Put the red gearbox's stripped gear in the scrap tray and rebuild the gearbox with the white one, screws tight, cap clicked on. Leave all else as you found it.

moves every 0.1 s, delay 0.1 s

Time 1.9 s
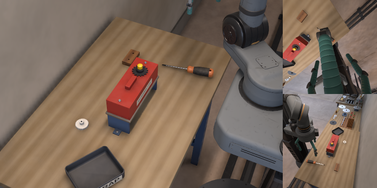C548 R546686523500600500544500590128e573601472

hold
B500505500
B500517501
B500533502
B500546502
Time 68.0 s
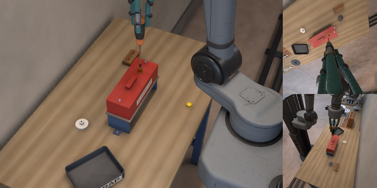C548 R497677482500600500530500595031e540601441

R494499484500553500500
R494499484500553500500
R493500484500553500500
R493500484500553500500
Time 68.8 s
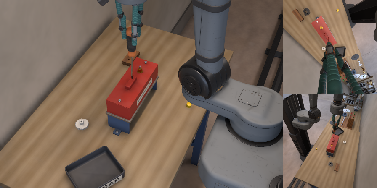C548 R492677467500600500594500465031e534601427

R494500484500552500500
R494500484500553500500
R494500484500553500500
R494499484500553500500
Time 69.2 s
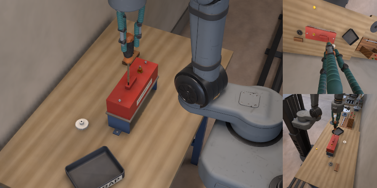C548 R489677459500600500531500405031e531601418

R494500485500552500500
R495502487500544500500
R496504490500534500500
R498509494500520500500
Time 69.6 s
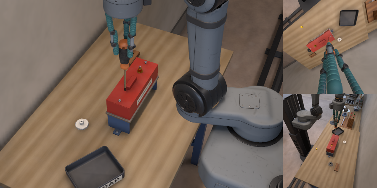C548 R486678453500600500461500408031e529601413

R499513498499508500500
R500510500
R500503500500500500500
hold
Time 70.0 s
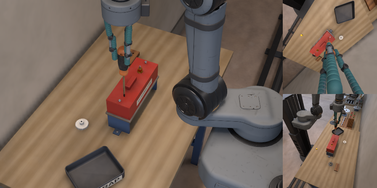C548 R486682452500600499450500414031e529601413

hold
hold
hold
hold
hold
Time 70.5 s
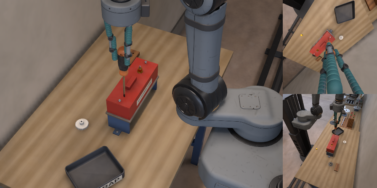C548 R486682452500600500450500413031e529601412

hold
R495502499
R491505498
R491505497
R493503498
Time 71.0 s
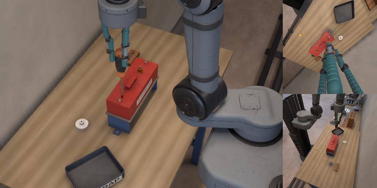C548 R483683452500600500450500413031e527601413

R496502499
R499503500
R500505500
R501505500500497500500
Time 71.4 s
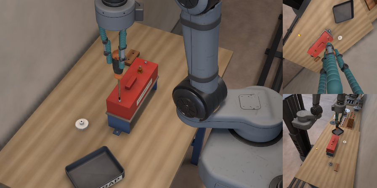C548 R482685451500600500450500413031e526601413

R501503500500477500500
R501502501500456500500
R501502501500447500500
R501502502500445500500
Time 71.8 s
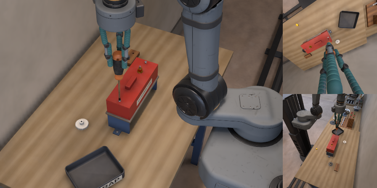C548 R482685451500600500492500400031e527601414

R500502501501445500500
R500502501501445500500
R500502502500445500500
R500502502500445500500
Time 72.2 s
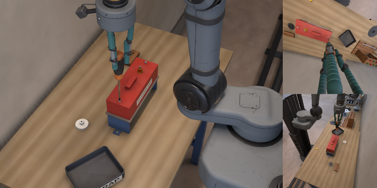C548 R482685452500600500575500434031e529601418

R500502502500444500500
R499502501500444500500
R499502501501445500500
R499502501500445500500
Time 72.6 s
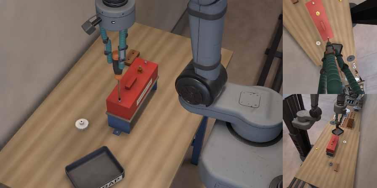C548 R482685452500600500600500501031e531601421

R499502501500445500500
R499502501500445500500
R499502500500444500500
R499502500500445500500
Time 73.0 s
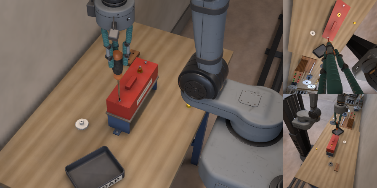C548 R481685452500600500558500581031e533601426

R499502500500445500500
R499502500500449500500
R499503500500468500500
R500503500500488500500
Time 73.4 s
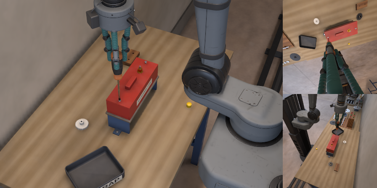C548 R481685452500600500497500600031e534601429

hold
hold
R500502500500476500500
R500502499500451500500
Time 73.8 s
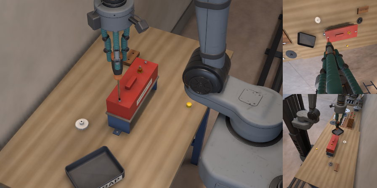C548 R481685452500600500487500599031e534601430

R500502499500442500500
R500502499500442500500
R500502499500442500500
R500502499500442500500
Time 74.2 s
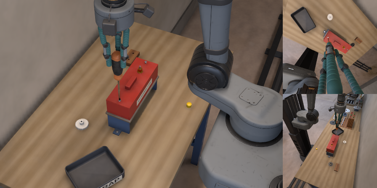C548 R481685452500600500411500546031e536601434

R501502499500441500500
R501501499500445500500
R501500500500466500500
R500498500500492500500
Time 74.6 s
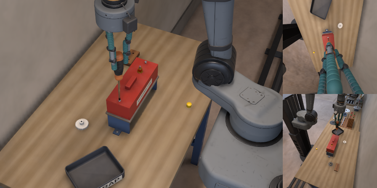C548 R481685451500600500403500475031e538601437

R499498500500522500500
R499499500500546500500
R499500501500557500500
R499500502500558500500
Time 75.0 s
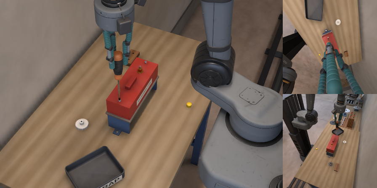C548 R481685451500600500402500520031e537601436

R500500502499558500500
R500500501500559500500
R500500501500559500500
R500500501500558500500
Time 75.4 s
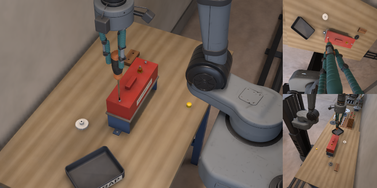C548 R481685452500600500455500589031e536601432

R501500501500558500500
R501500501500558500500
R501499501500558500500
R501499500500559500500
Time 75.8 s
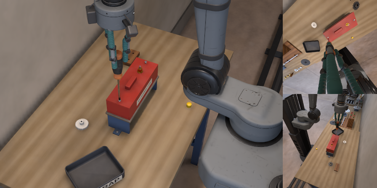C548 R481685452500600500540500592031e534601428

R501500500500559500500
R501500500500558500500
R501500500500558500500
R501500499500559500500
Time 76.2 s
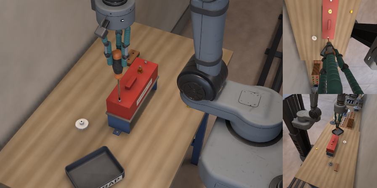C548 R482685453500600500597500526031e532601424

R501500499500559500500
R501500499500558500500
R500500499500558500500
R500500499500559499500
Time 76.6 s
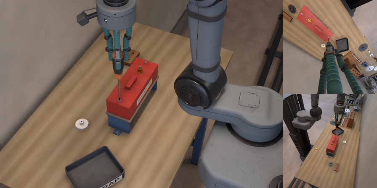C548 R482685452499600500581500441031e530601419

R500501499500558499500
R500502499501553500500
R500503499501533500500
R500502500500511500500
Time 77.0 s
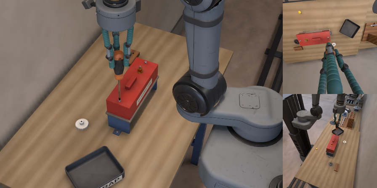C548 R482685451500600500513500401031e528601415

hold
hold
R500501501501475499500
R500501501501450499500
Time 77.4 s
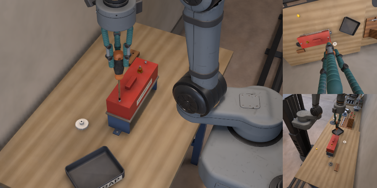C548 R482685452500600500513500401031e528601415

R500501502500441500500
R501501502500441500500
R500501502501441500500
R500501501501441500500
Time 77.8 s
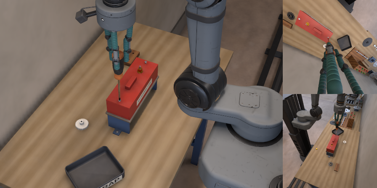C548 R482685452500600500590500456031e530601419

R499501502501440500500
R499501502500440500500
R499501501500441500500
R499501501501441500500
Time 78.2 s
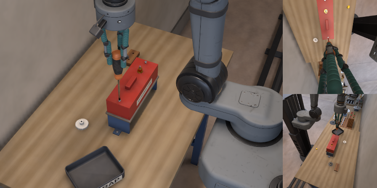C548 R482685452500600500595500532031e532601423

R499501500501441500500
R499501500501440500500
R499501500500440500500
R499501500500441500500
